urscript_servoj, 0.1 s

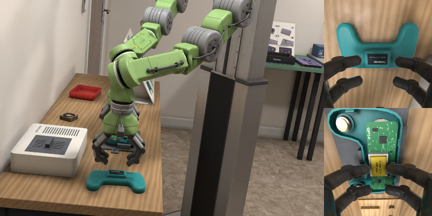R joints -34 -6 58 27 143 107 -143, 409 10 842, -11 -14 -98, 80 -60 -1, 23, tips 18 -19 131, 18 20 131, -18 18 131, -18 -19 130. L joints 9 24 17 44 149 103 -75, 578 276 855, -2 -2 -100, 84 -55 0, 48, tips 18 32 131, 18 -32 131, -18 -32 131, -18 32 131. Torso joints 842. Base. Camera 1200 1224 1380, -59 -75 -30, -80 59 11
servoj([-0.5965, -0.1088, 1.0124, 0.4712, 2.4948, 1.8688, -2.4935]) # right
rq_move(209) # right
set_thumb([0.018, -0.019, 0.131]) # right
set_index([0.018, 0.020, 0.131]) # right
set_middle([-0.018, 0.018, 0.131]) # right
set_ring([-0.018, -0.019, 0.130]) # right
servoj([0.1625, 0.4175, 0.3006, 0.7596, 2.5926, 1.8030, -1.3077]) # left
rq_move(157) # left
set_thumb([0.018, 0.032, 0.131]) # left
set_index([0.018, -0.032, 0.131]) # left
set_middle([-0.018, -0.032, 0.131]) # left
set_ring([-0.018, 0.032, 0.131]) # left
set_torso([0.842])
set_base([0.000, 0.000, 0.0000])

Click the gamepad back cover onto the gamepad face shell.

servoj([-0.5949, -0.1129, 1.0192, 0.4724, 2.4920, 1.8753, -2.4942]) # right
rq_move(211) # right
set_thumb([0.018, -0.020, 0.131]) # right
set_index([0.018, 0.019, 0.131]) # right
set_middle([-0.018, 0.019, 0.130]) # right
set_ring([-0.018, -0.019, 0.131]) # right
servoj([0.1622, 0.4161, 0.3003, 0.7604, 2.5932, 1.8018, -1.3069]) # left
set_index([0.018, -0.032, 0.132]) # left
set_middle([-0.018, -0.033, 0.131]) # left
set_ring([-0.018, 0.033, 0.132]) # left
